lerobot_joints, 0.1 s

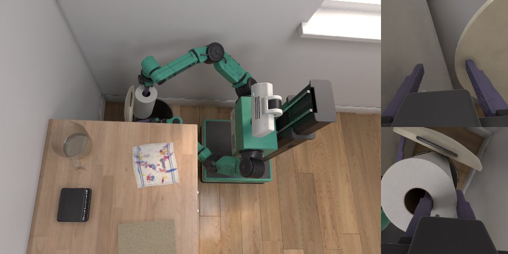R joints 124 32 -114 74 114 -84 19, 581 -200 638, 17 4 -98, 30 -95 1, 32. L joints 29 -8 -50 65 -64 -58 76, 631 -25 505, 98 15 -14, 13 -98 -16, 67. Torso joints 293. Camera 479 402 1933, -10 -30 -95, -99 -1 10
{"right_j1.pos": 123.6, "right_j2.pos": 32.5, "right_j3.pos": -114.0, "right_j4.pos": 73.9, "right_j5.pos": 114.1, "right_j6.pos": -84.2, "right_j7.pos": 18.8, "right_grip.pos": 40, "left_j1.pos": 29.1, "left_j2.pos": -8.1, "left_j3.pos": -50.2, "left_j4.pos": 64.6, "left_j5.pos": -63.6, "left_j6.pos": -57.6, "left_j7.pos": 75.8, "left_grip.pos": 84, "t1.pos": 293.5}

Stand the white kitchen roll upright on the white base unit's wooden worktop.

{"right_j1.pos": 128.8, "right_j2.pos": 31.3, "right_j3.pos": -113.9, "right_j4.pos": 71.7, "right_j5.pos": 115.6, "right_j6.pos": -89.1, "right_j7.pos": 27.3, "right_grip.pos": 37, "left_j1.pos": 29.1, "left_j2.pos": -8.1, "left_j3.pos": -50.2, "left_j4.pos": 64.8, "left_j5.pos": -63.4, "left_j6.pos": -57.6, "left_j7.pos": 75.6, "left_grip.pos": 84, "t1.pos": 292.6}
